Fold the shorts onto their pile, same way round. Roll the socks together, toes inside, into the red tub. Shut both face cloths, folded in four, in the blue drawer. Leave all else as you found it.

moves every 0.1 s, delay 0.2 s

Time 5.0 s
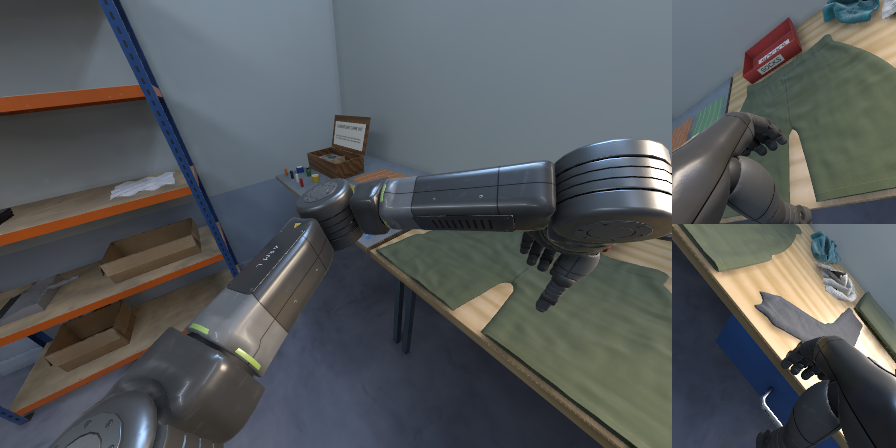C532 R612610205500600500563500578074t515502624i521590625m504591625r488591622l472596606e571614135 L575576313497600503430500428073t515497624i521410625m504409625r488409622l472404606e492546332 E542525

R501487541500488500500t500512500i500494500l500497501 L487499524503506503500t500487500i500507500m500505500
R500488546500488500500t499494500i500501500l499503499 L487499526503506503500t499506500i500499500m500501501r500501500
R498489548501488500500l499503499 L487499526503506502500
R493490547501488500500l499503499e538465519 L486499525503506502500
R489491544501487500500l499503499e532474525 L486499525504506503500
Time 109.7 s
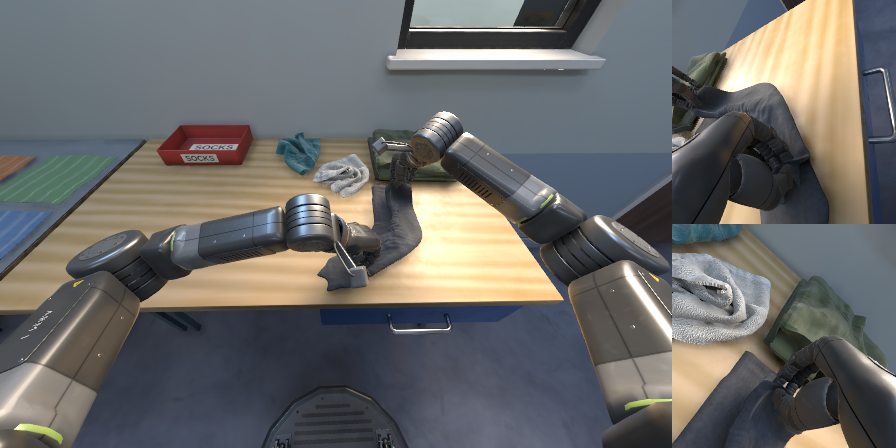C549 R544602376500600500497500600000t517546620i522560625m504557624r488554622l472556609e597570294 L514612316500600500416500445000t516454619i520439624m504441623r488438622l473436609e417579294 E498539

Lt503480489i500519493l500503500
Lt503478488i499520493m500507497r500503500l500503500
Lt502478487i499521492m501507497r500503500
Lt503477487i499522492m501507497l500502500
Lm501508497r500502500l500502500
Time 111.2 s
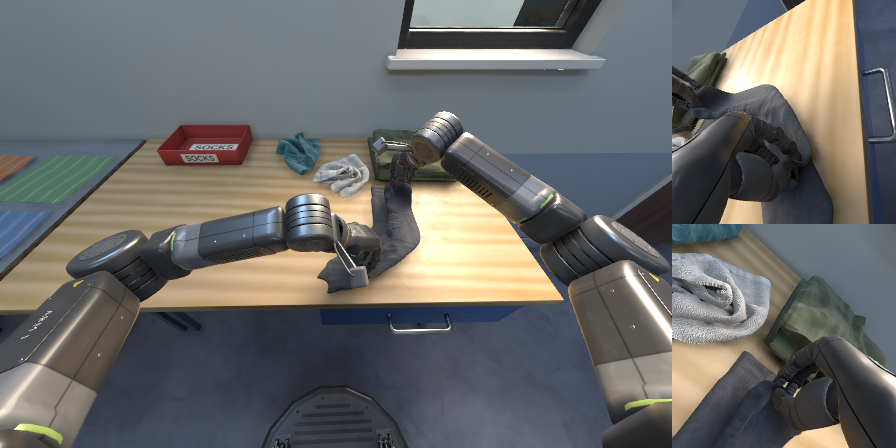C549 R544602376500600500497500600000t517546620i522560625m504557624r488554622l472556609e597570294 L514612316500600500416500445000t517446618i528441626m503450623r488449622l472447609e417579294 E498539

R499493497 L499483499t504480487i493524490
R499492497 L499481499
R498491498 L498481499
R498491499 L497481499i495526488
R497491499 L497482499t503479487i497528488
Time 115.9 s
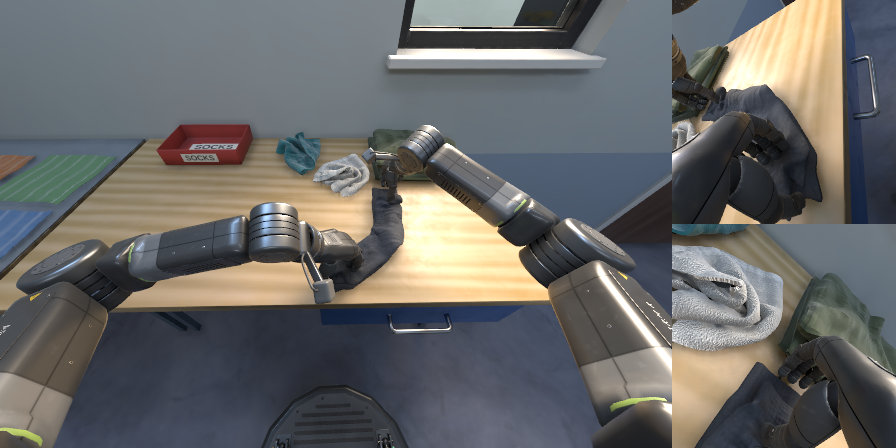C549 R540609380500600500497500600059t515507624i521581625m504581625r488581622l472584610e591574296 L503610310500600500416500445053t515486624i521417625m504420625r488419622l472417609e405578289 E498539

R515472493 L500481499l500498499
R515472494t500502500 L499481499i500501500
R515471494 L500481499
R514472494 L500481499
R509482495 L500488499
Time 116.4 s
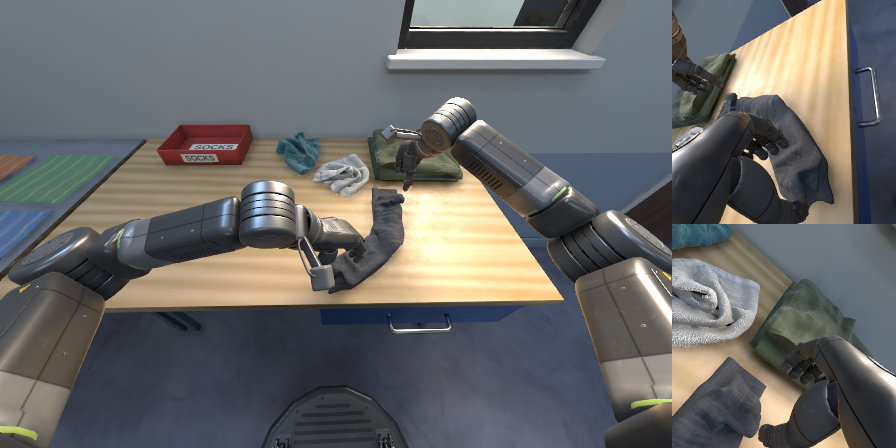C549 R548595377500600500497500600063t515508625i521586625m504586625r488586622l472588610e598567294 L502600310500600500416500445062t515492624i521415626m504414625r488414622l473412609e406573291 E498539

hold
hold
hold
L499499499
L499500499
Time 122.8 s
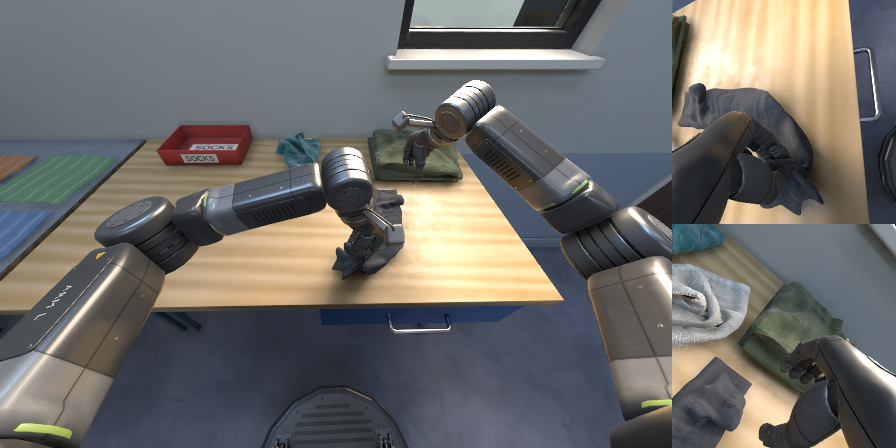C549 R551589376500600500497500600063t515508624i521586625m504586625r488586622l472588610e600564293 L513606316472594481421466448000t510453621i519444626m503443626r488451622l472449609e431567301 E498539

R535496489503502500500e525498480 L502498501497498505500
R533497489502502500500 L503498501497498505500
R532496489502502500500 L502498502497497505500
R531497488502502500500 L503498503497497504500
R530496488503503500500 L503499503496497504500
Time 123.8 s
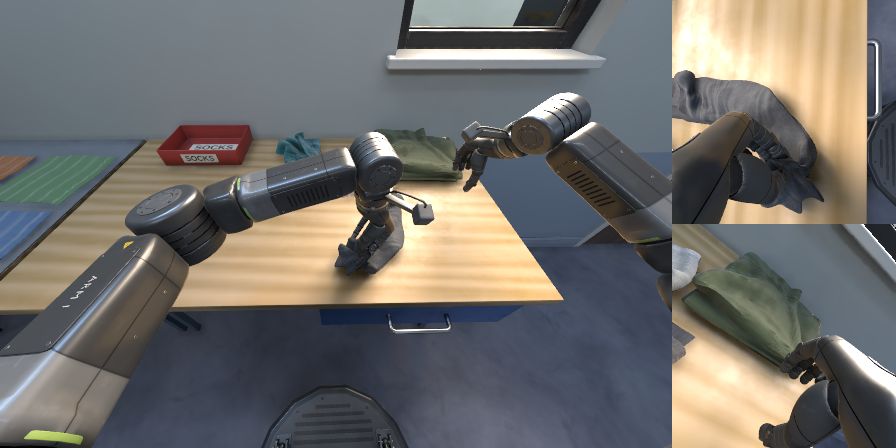C549 R583587366500600508504492600063t515508624i521586625m504586625r488586622l472588610e621564273 L515604319459585468433448447000t510453621i519444626m503442626r488450622l472450609e443563303 E498539

R525497488502502500500 L507501505496501507500e526489499
R524498488502502499500 L507501505496501507500e528489498
R524498488502502499500 L508502506496501508500m501513494e531491496
R523497487502503500500 L509503507496501508500e534492494
R522497487503503500500 L509504506495501507500e536494492
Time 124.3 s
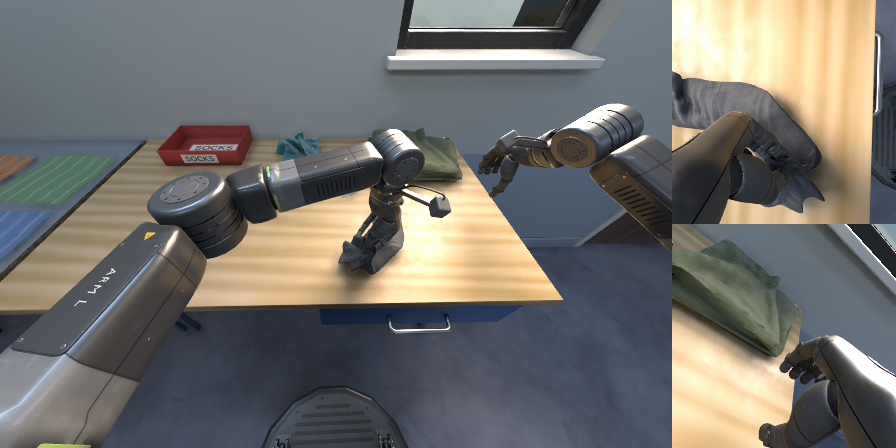C549 R598586360501599513509487599063t515508624i521586625m504586625r488586622l472588610e629562260 L519605322447575461441434453000t510453621i519444626m503442626r488450622l472450609e457555303 E498539

R522497487 L510503507495501507500
R520497488502502499500 L509502507496501507500
R512498492 L506502503i501522491
R503499496501501500500
Lr500501499
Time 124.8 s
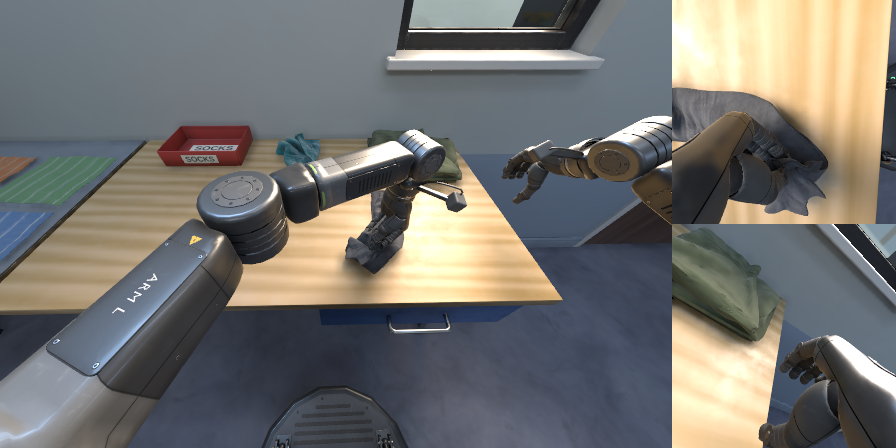C549 R608586355502599517513483598063t515508624i521586625m504586625r488586622l472588610e632559252 L523607326438565456449424460000t510453621i518444626m502443627r488451622l472450609e472554299 E498539

Lt508475486
Lr500501500
Lr500501500
hold
hold
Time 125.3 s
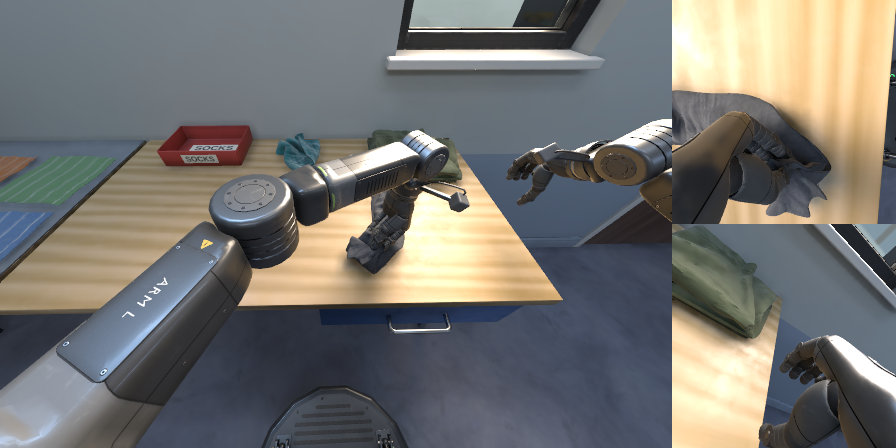C549 R609586355502598517513482598063t515508624i521586625m504586625r488586622l472588610e633559250 L523607326437564456449424460000t511453621i522445626m503443627r488451622l472450609e474554298 E498539

hold
L500500500503499497500
L502501502506498493500
R499498499 L503502504507497491500
L504502504507497491500
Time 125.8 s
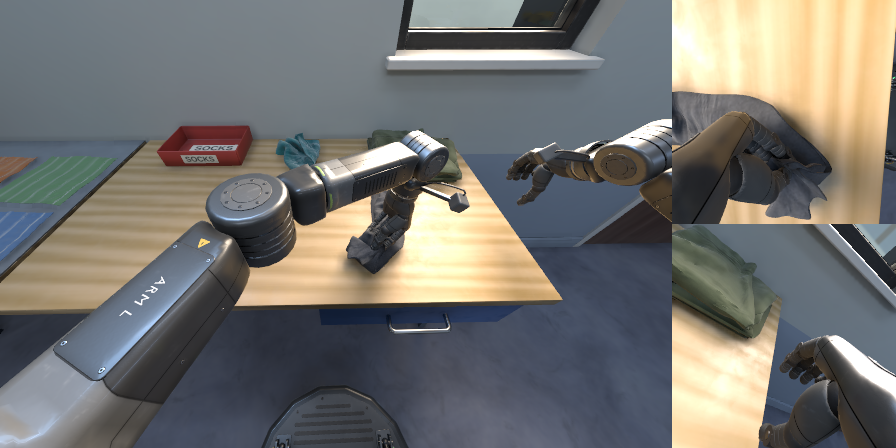C549 R609586355502598517513482598063t515508624i521586625m504586625r488586622l472588610e633559250 L524608326439567458448426457000t511453621i522445626m503443627r487452622l472450609e473554298 E498539

L504503504507497491500
L504502503507497492500
L502501502505497495500t506482492i498516493m502510495r500498500l500498500
L500499500502499498500t505498499i499506497m502504497r500494500l499494500
Lt504509503i499500499m501500499r500492500l500493500
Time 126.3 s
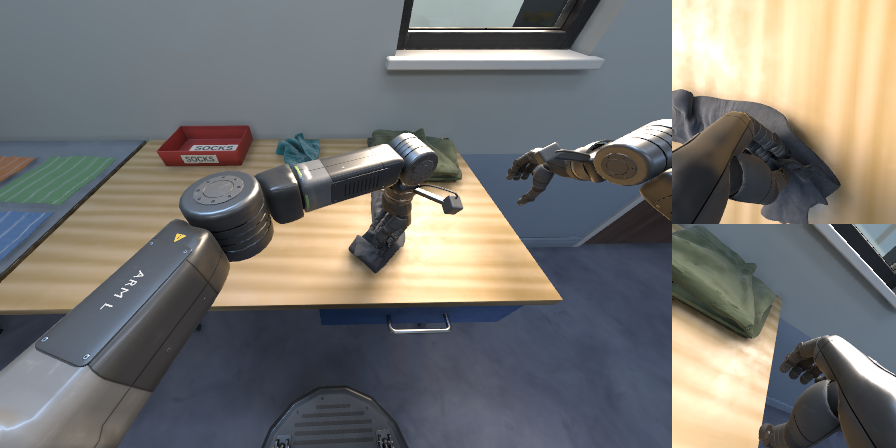C549 R609586355502598517513482598063t515508624i521586625m504586625r488586622l472588610e633559250 L527610329452580464440440446000t511453621i522445626m503443627r487452622l472450609e464555301 E498539

Lt504511503i499499499r500493500l499494500
Lt504511503m500500498l501496500
Lt503509502i499497500m500498499r500496500l501496500
L500498499t500504501i500497500m500497500r500496500l501496500
Lt499502500i500497500m500497501r500496500l500496500
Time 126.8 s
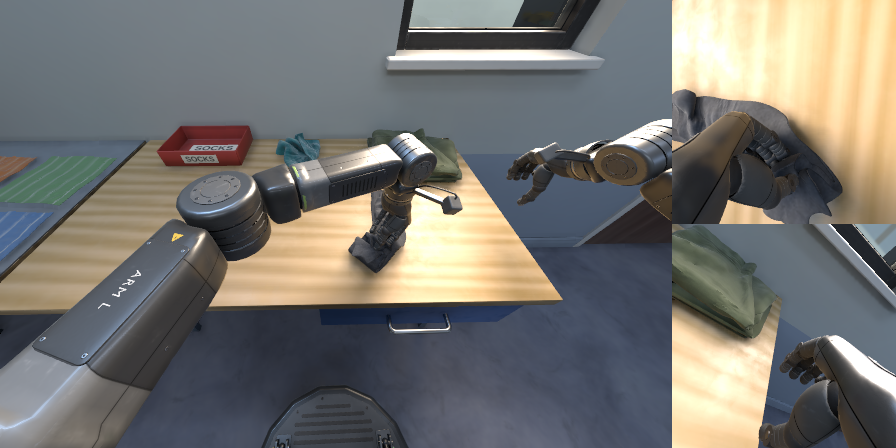C549 R609586355502598517513482598063t515508624i521586625m504586625r488586622l472588610e633559250 L527610329453581464440441446006t516464624i521443625m504443625r487443622l472442609e463556301 E498539

L500498500t499501499i500496500m500496500r500496500l500496500
Li500497500m500497500
hold
Lt500503500i500497500m500497500r500498500l500497500
L499498499i500497500m500497500r500497500
hold
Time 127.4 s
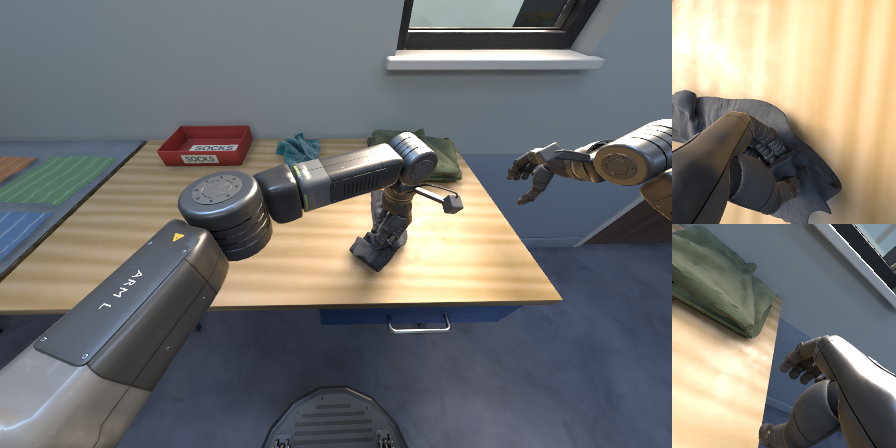C549 R609586355502598517513482598063t515508624i521586625m504586625r488586622l472588610e633559250 L527610329453581464440441446015t515468624i521438625m504438625r487437622l473436609e464555301 E498539

Ll500499500
Lt500503500i500497500m500496500r500497500l500497500
L500498499t500503500
hold
Lm500498501
Lt500503500i500496500m500496501r500497500l500497500
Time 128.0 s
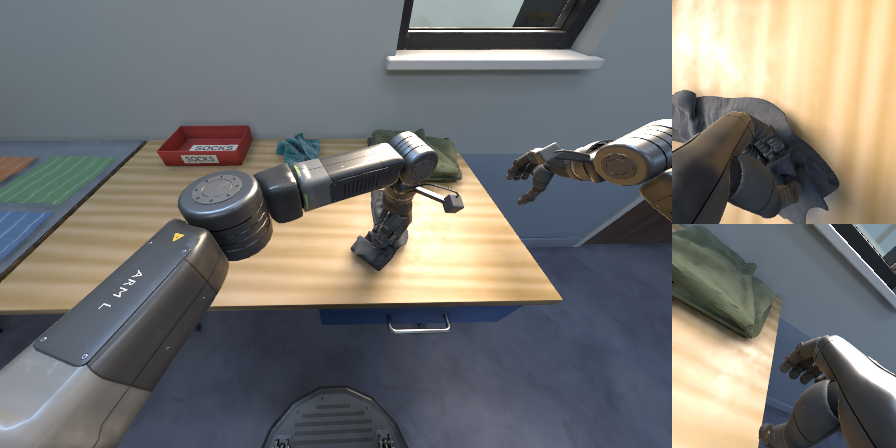C549 R609586355502598517513482598063t515508624i521586625m504586625r488586622l472588610e633559250 L527609329453581464440441446024t515473624i521434625m504433625r487432622l473431609e464555301 E498539

L499499500
Lm500496500
hold
L500498499501500499500t500503500i500496501m501494500r500498500l500497500
L501492500504500496500t500508500i500490501m501488500r500492500l500492500
L502486501506500492500t500508500i501489500m501488500
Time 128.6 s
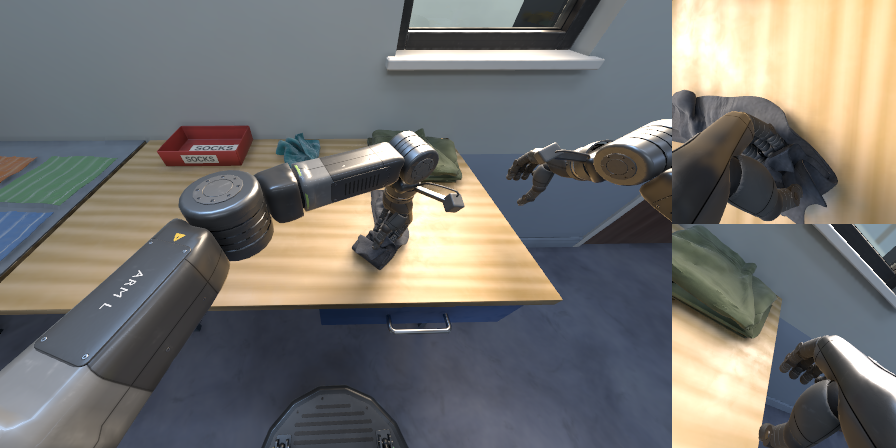C549 R609586355502598517513482598063t515508624i521586625m504586625r488586622l472588610e633559250 L528609330453581464440441446030t515476624i521431625m504430625r487429622l473428609e464555301 E498539

L502483502508500490500m500492500r500495500
L502484502508499490500i500499500m499501500e479492503
L502484502508499490500m499504500
L501483502508499489500t500504500i499499500m499500500r500496500l500496500
L497483497509500488500t500510500i500492500m500493500r500490500l500490500
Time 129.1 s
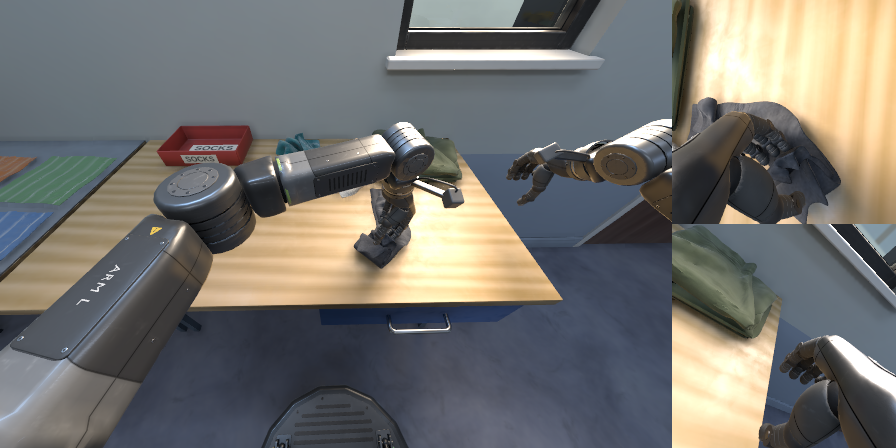C549 R609586355502598517513482598063t515508624i521586625m504586625r488586622l472588610e633559250 L529604331464589473434455440050t515484624i522420625m504418625r487422622l473420609e456553303 E498539

L491483492511500487500t500513500i500488500m500488500r500487500l500488499
L487484489511500486500i500491500
L487484489511500485500m500495500
L488484489511500485500r500499500
L488484489511500486500
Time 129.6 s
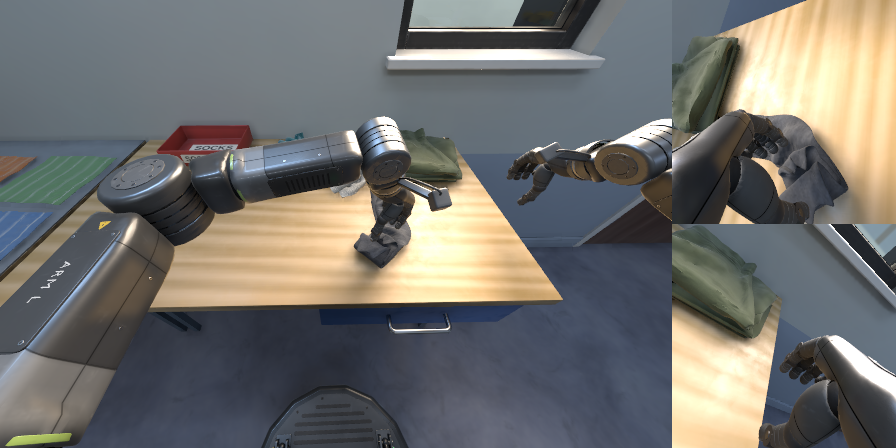C549 R609586355502598517513482598063t515508624i521586625m504586625r488586622l472588610e633559250 L528596330484598490427482434070t515496624i521410626m504410625r487410622l472408608e440551304 E498539

L488484489511500486500
L489485490510500486500e470506493
L492490493507500491500
hold
hold
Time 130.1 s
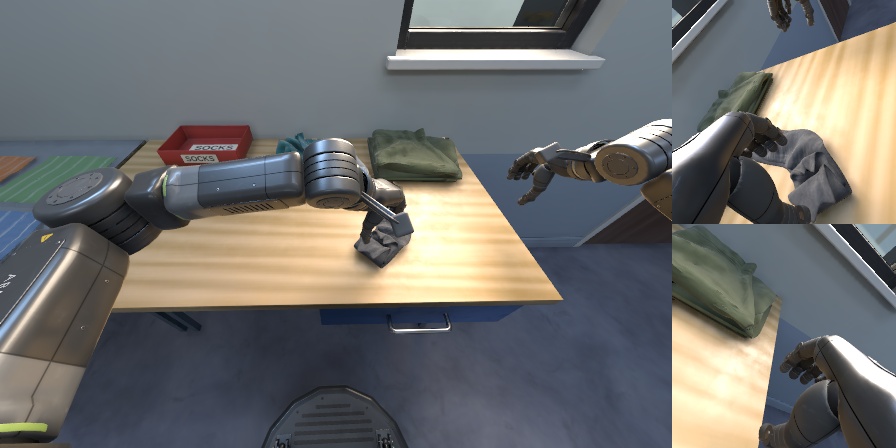C549 R610586355502598517513482598063t515508624i521586625m504586625r488586622l472588610e633559250 L524588326510599510427514434073t515498624i521410625m504409625r487409622l473407608e422555301 E498539

hold
hold
hold
L498499499
hold
hold
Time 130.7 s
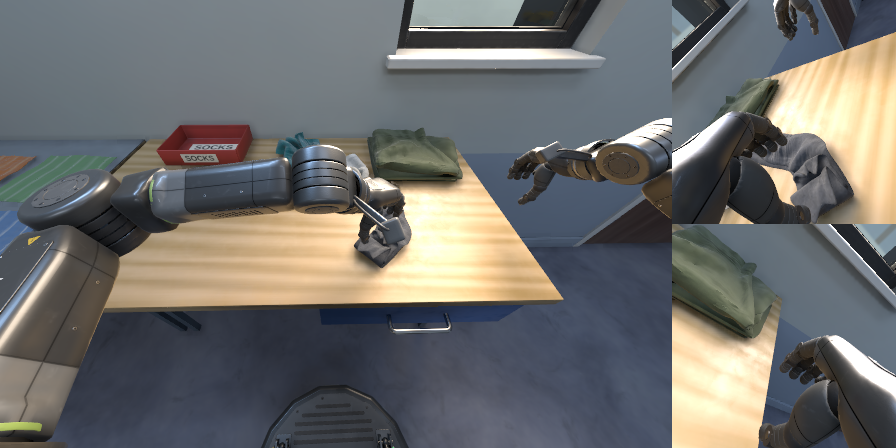C549 R610586354502598517513482598063t515508624i521586625m504586625r488586622l472588610e633559250 L523587325513598512427517434073t515498624i521410625m504409625r487409622l473407608e420555300 E498539

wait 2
L497499499 B500499500
L496499498 B501497500
L494499498 B501495500
L493499498 B502493500
L492499497 B502492500
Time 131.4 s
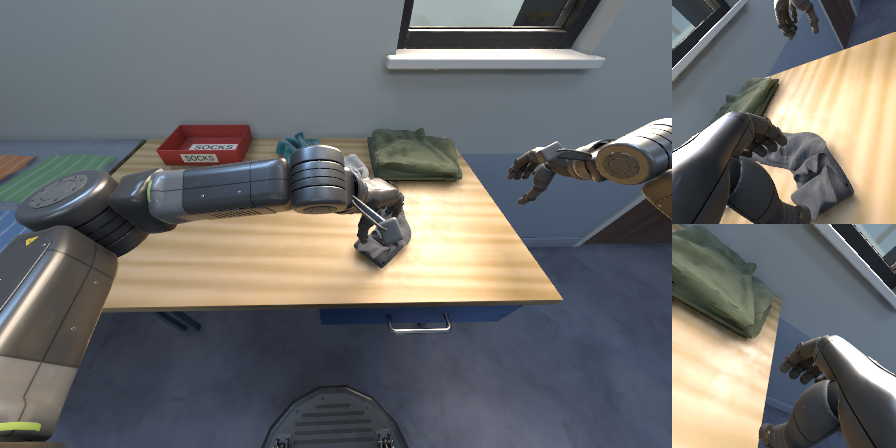C549 R610585354503598517513482598063t515508624i521586625m504586625r488586622l472588610e634559250 L522587325513598512427518434073t515498624i521410625m504409625r487409622l473407608e419555300 E498539

L490499496 B502491500
L488499495 B502490501
L487499495 B503489501
L486499495 B504488500
L485499496 B504487500
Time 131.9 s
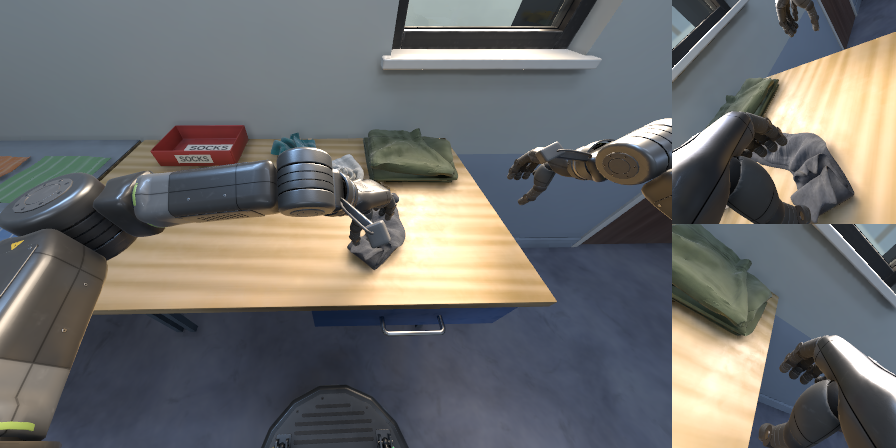C549 R610586354502598517513482598063t515508624i521586625m504586625r488586622l472588610e633559250 L518587324513598512427518434073t515498624i521410625m504409625r487409622l473407608e415555299 E498539

L485499495 B503486500
L483499494 B503484500
L483499493 B504484500
L483499494 B504484501
L482499496 B504484501
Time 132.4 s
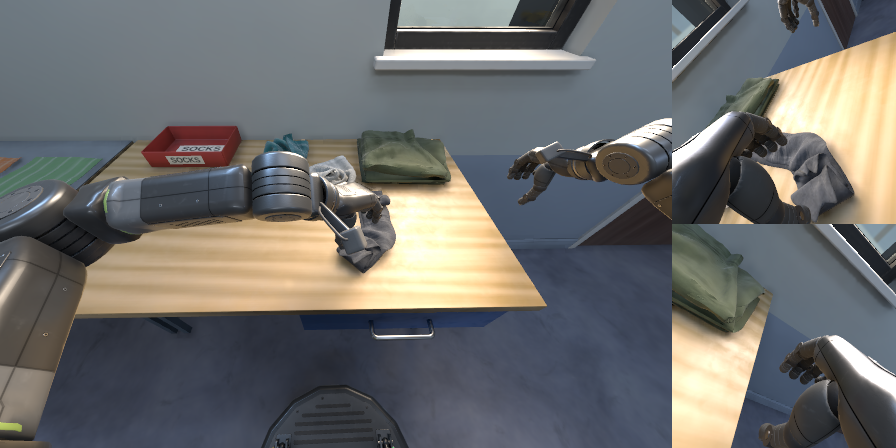C549 R610586354502598517513482598063t515508624i521586625m504586625r488586622l472588610e634559250 L511587322513598512427518434073t515498624i521410625m504409625r487409622l473407608e408556295 E498539

L481499495 B504484501
L482499494 B504484500
L483499494 B504485500
L484498495e485496490 B504485500
L484499495 B504486500
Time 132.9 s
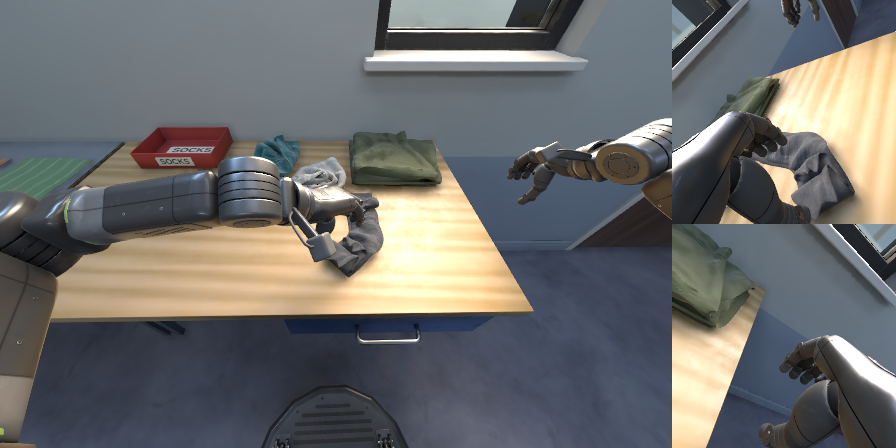C549 R610586354502598517513482598063t515508624i521586625m504586625r488586622l472588610e634559250 L501587319513598512427518434073t515498624i521410625m504409625r487409622l473407608e399556290 E498539

L485499495 B503486501
L485500495 B503487501
L486499495 B503488500
L488499496 B503489500
L489499496 B503490500
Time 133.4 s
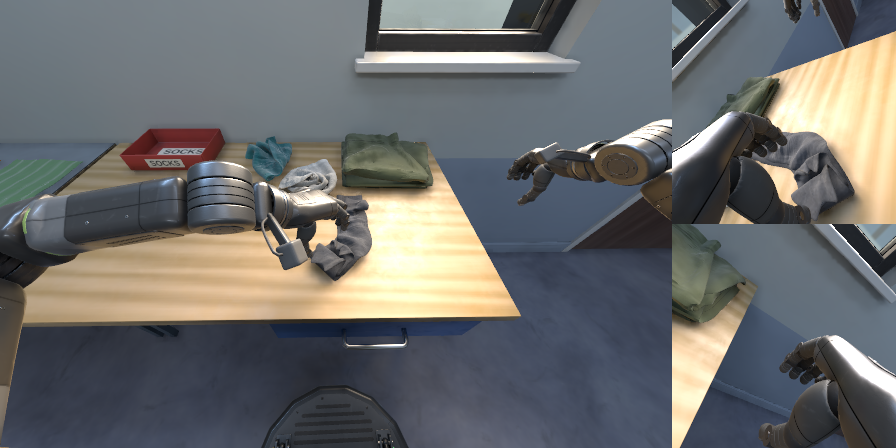C549 R610586355502598517513482598063t515508624i521586625m504586625r488586622l472588610e634559250 L494588317513598512427518434073t515498624i521410625m504409625r487409622l473407608e392556285 E498539

L490499497 B502492500
L491499497 B502493500
L493499497 B501494500
L495499498 B501496500
hold
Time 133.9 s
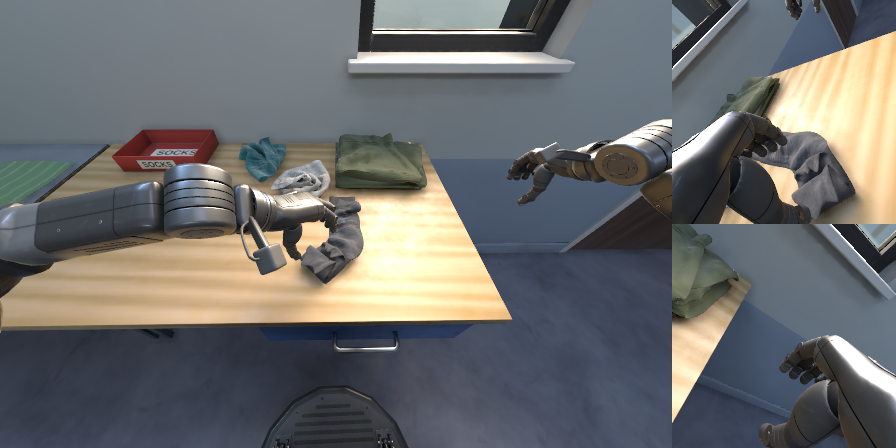C549 R610586355502598517513482598063t515508624i521586625m504586625r488586622l472588610e633559250 L489588316513598512427517434073t515498624i521410625m504409625r487409622l473407608e388556282 E498539

L498499498 B500499500
hold
hold
hold
L499499500
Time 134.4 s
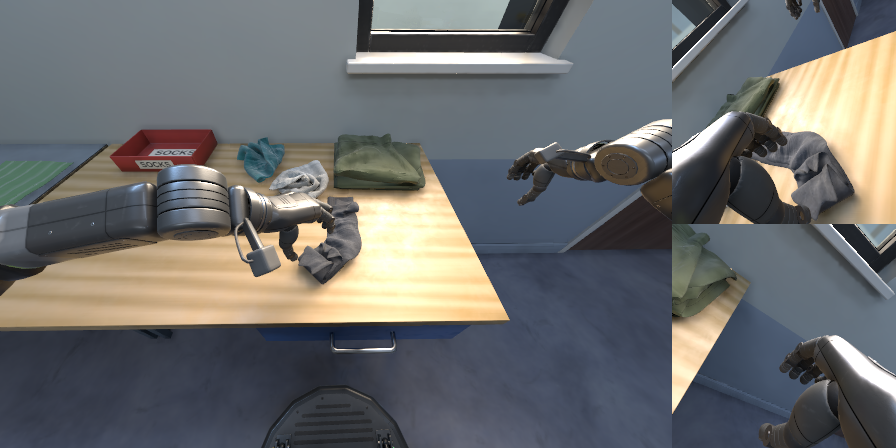C549 R610586355503598517513482598063t515508624i521586625m504586625r488586622l472588610e634559250 L488588315513598512427517434073t515498624i521410625m504409625r487409622l473407608e387556281 E498539

hold
hold
L499500499t500498500m500501500
L498504498502499498500t500493500i500506500m500506500r500506500l500506501
L496509496504499496500t500487500i500511500m500512500r500511500l500511501
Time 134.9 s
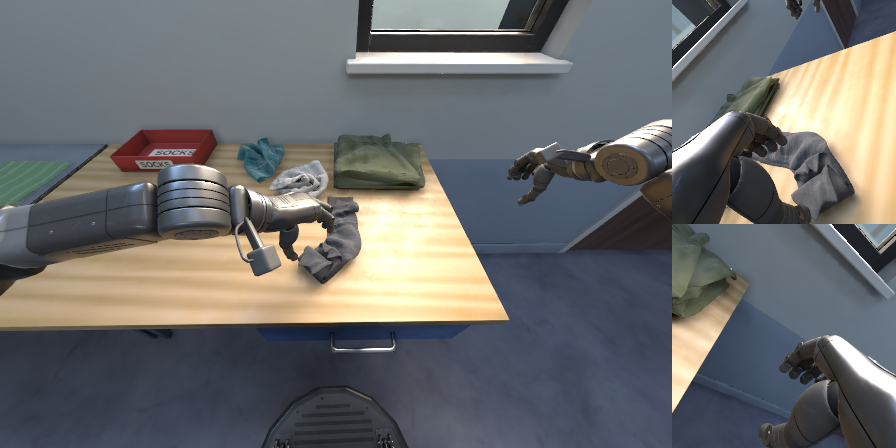C549 R610586355502598517513482598063t515508624i521586625m504586625r488586622l472588610e633559250 L488588316513598512427517434073t515498624i521410625m504409625r487409622l473407608e387556281 E498539

L495511495504499495500i500512500m500512500r500512500l500506501
L495512495505499495500t500495500i500501500m500501500r500506500l500504500
L495512495505498495500t501486498i500506499m500503499r500503500l500503500
L496512495505499495500t500498500i500502500m500502500
L496511495504499495500t501494500i500506500m500504500
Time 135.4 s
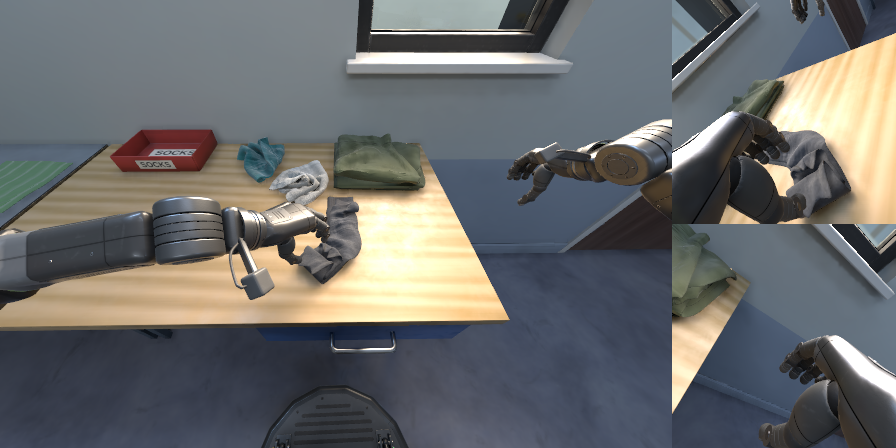C549 R610586355502598517513482598063t515508624i521586625m504586625r488586622l472588610e634559250 L487593314519596519430527434051t515486624i521419626m504419625r487420622l473417609e383561277 E498539

L495512495504499495500t500505501i500500501r500501500
L495512495505498495500i500499500
L496512496505499495500
L498511498503499497500
L500511500
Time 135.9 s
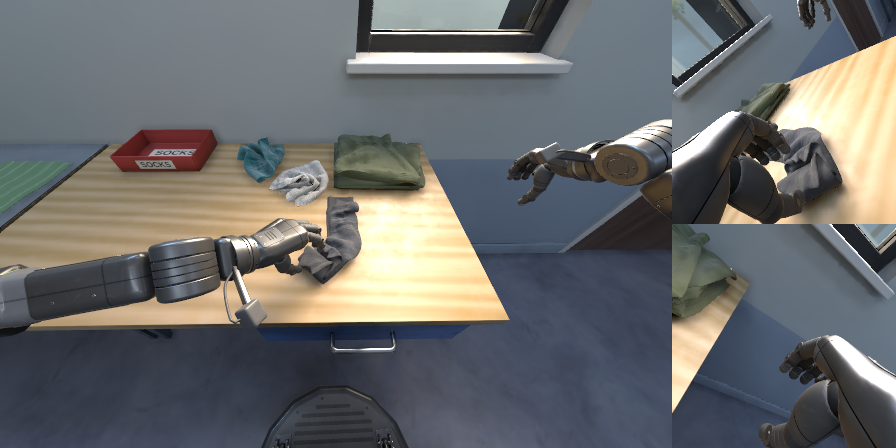C549 R610586355502598517513482598063t515508624i521586625m504586625r488586622l472588610e634559250 L485599313527593527434538435045t515483624i521423626m504423625r487422622l473420609e379569269 E498539

L501511501
L502511501
L502511501
L501512501
L501512501
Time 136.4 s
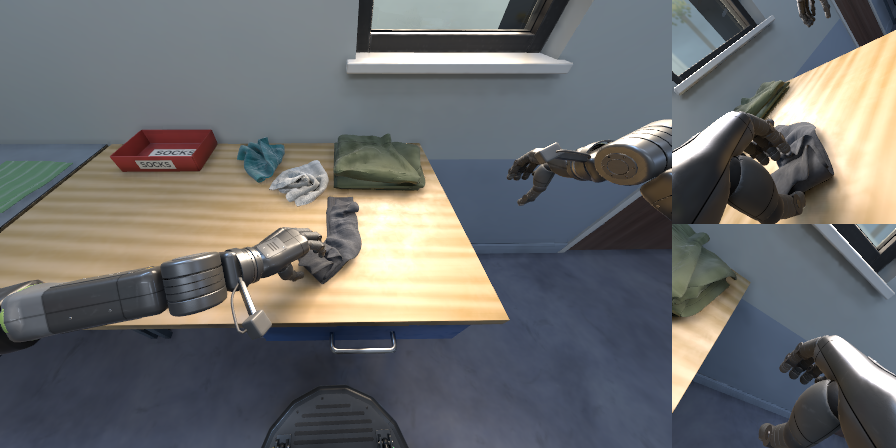C549 R610586355502598517513482598063t515508624i521586625m504586625r488586622l472588610e633559251 L486605313528592528435540435046t515484624i521422625m504423625r487422622l473420609e379574267 E498539

L501510501t500498500i500503500m500502500r500503500l500502500e502504500
L501506501501500499500t500495500m500501500l500503500e501502500
L501502501502500498500t500498500i500502500m500502500l500501500
L501501501502500497500t500499500i500501500r500503500l500504500
L501500501503500497500t500492499i500505500m500503500r500505500l500505500
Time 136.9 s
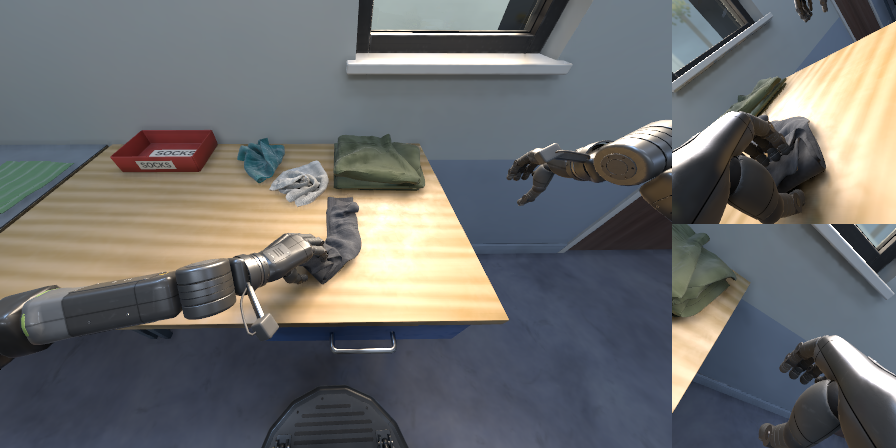C549 R610586355502598517513482598063t515508624i521586625m504586625r488586622l472588610e633559251 L487610314529591529436541435042t515481624i521424625m504424625r487424622l473422609e380577267 E498539

L501501501503500497500t501482496i500510498m500505499l500505500
L501501501503500497500t501480495i500512498m500506499r500504500l500504500
L501500501504500496500t502476492i500514496m500509498r500505500l500505500
L500500501504500496500t502481493i500512497m500509498r500505500l500506500
L500500501505500496500i500510497m500508498r500506500l500506500
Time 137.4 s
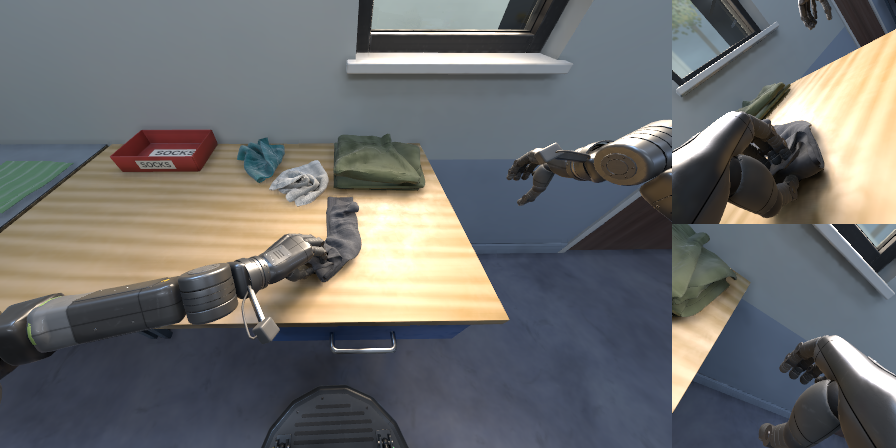C549 R610586355502598517513482598063t515508624i521586625m504586625r488586622l472588610e633559250 L488611315533588533438547438015t516463620i521435624m504430624r487430622l473428609e380580265 E498539

L500499501505500495500t501489496i499510498m500506499r500505500l500505500
L501500500505500494500t501489496i499511497m501506499r500504500l500504500
L501501500506500494500t501488495i499512497r500504500l500504500
L500501500507500493500t502486495i500513496m500506499r500504500l500504500
L500501500508500492500t502486494i500514496m500507499
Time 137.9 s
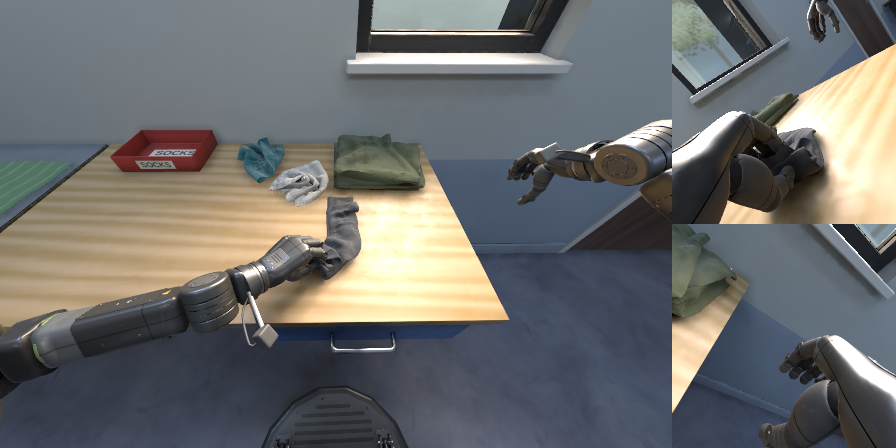C549 R610586355502598517513482598063t515508624i521586625m504586625r488586622l472588610e633559251 L489611316541582540442557442003t516455619i520438624m504437624r487437622l473436609e380585261 E498539

L500501500510500490500i500515495m500507498r500503500l500502500
L500501500510500490500t502484493i499516495m500508498r500503500l500502500
L500502500507500493500t501485493l500503500
Lt501485494r500502499
Lt501487494m501507497r500502499l500502500
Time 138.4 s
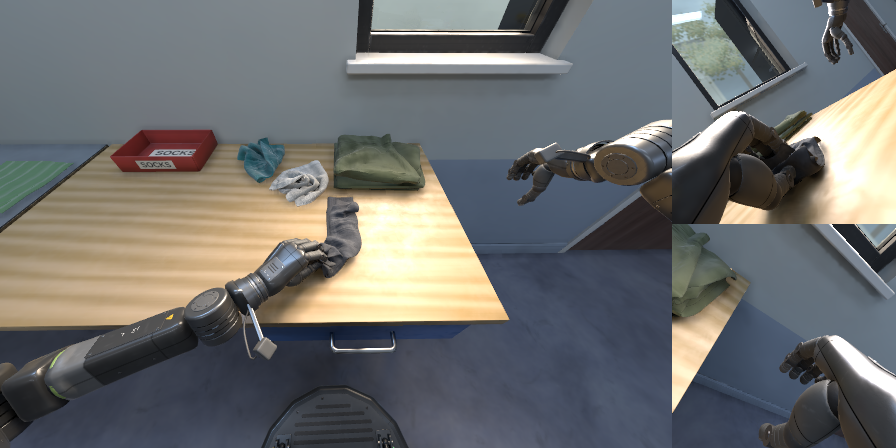C549 R610586355502598517513482598063t515508624i521586625m504586625r488586622l472588610e634559251 L490611317552568552452573452002t517455620i521438625m504439625r487442622l473440609e381597250 E498539

L499499499t501485494m501508497
Lt502483492i500517494r500502500l500501500
Lt502482492i500518494
Lt502481491m501509496l500501500
Li498518493l500501500
Li498519493m500510496r500502500l500502500
Ll500501500
Lt501480490
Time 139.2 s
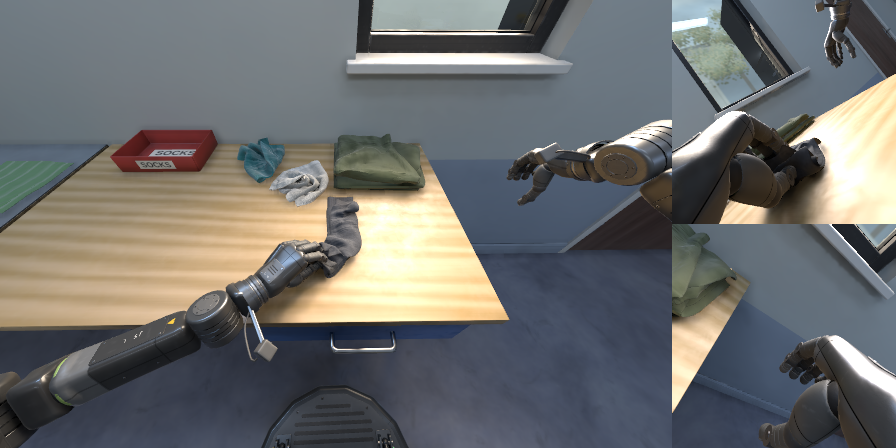C549 R610586355502598517513482598063t515508624i521586625m504586625r488586622l472588610e633559251 L490611317553567552453574453001t517455621i522439626m504440625r487446622l472444609e382600247 E498539

Ll500501500
Lr500501500
L500498500499500501500
L501494500495500505500m501510496
L501491501491500509500t501479490
L500490501489500512500i498519493
L500491501488500512500r500501500
L500491501488500512500t501478489i497520492l500501500
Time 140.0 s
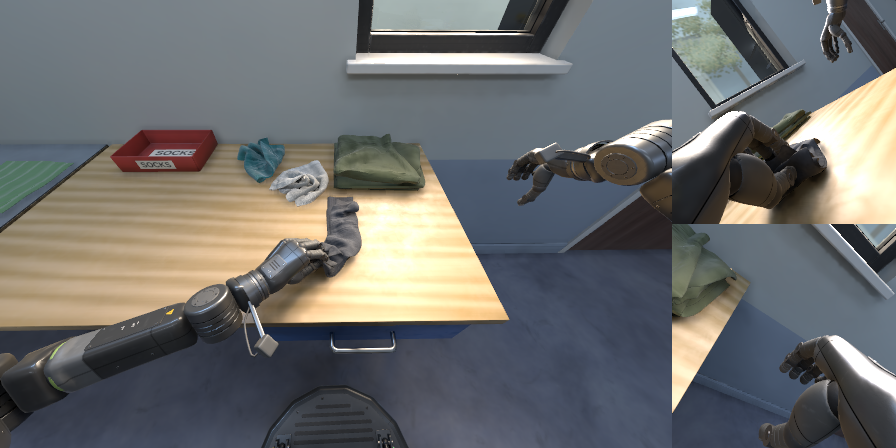C549 R610586355503598517513482598063t515508624i521586625m504586625r488586622l472588610e634559251 L490610318548573548448568448001t517456621i522439626m503441626r487447622l472445609e381593254 E498539

L501491500488500511500r500502500
L501491500489500511500m501510496e508469529
L501492500489500512500
L501492501488500512500
L501493501488500511500i501520492
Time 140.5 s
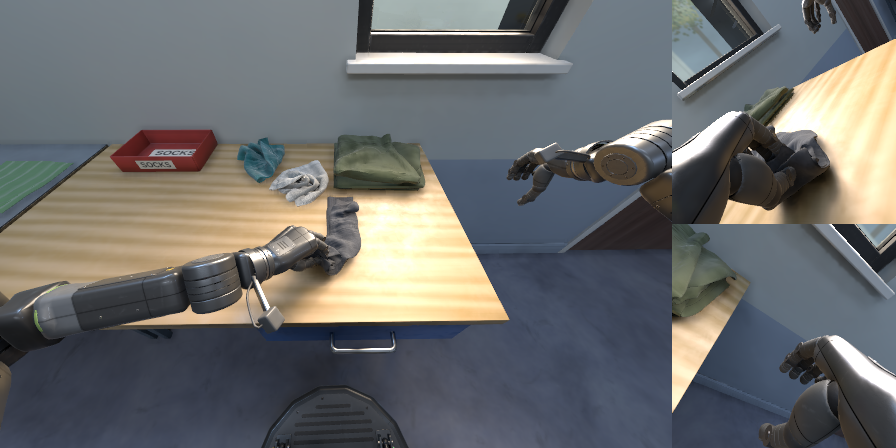C549 R610586355503598517513482598063t515508624i521586625m504586625r488586622l472588610e633559251 L490607318531590531437544437000t516456622i519439626m504442626r487448622l472446609e382577270 E498539

L501494501488499511500
L502494501488499511500
L502494501488498511500
L502494502488498511500
L503494503488499511500
